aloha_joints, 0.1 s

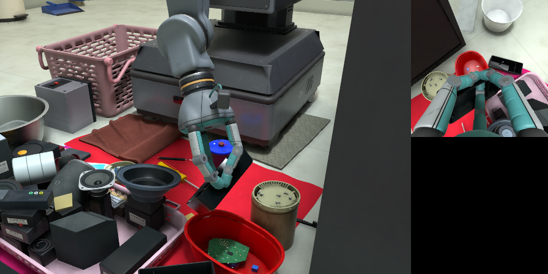R joints -19 78 78 103 24 -25, 671 305 197, 35 48 -81, 46 -84 -29, 0, tips 0 -4 146, 6 4 146, -8 7 147. Torso joints 61. Camera 1149 551 562, -77 -44 -47, -50 87 0
[-0.340, 1.363, 1.356, 1.806, 0.416, -0.444, 0.00, 0.000, -0.004, 0.146, 0.006, 0.004, 0.146, -0.008, 0.007, 0.147, 0.061]

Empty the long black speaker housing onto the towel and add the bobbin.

[-0.401, 1.310, 1.393, 1.696, 0.181, -0.445, 0.16, 0.000, 0.017, 0.133, -0.018, -0.010, 0.126, 0.017, -0.011, 0.126, 0.061]
